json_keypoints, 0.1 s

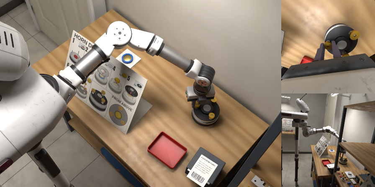R 750 -303 892, 0 1 -100, 77 -63 -1, 24. Base. Camera 62 -655 2195, 36 37 -85, 70 -72 -1
{"arm": {"points": [749.9, -304.1, 1012.3, 733.0, -289.1, 892.4, 766.7, -316.7, 892.2]}, "base": [0.0, 0.0, 0.000]}

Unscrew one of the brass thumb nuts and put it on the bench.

{"arm": {"points": [749.9, -303.9, 1012.1, 732.4, -294.1, 892.1, 768.7, -312.1, 892.2]}}
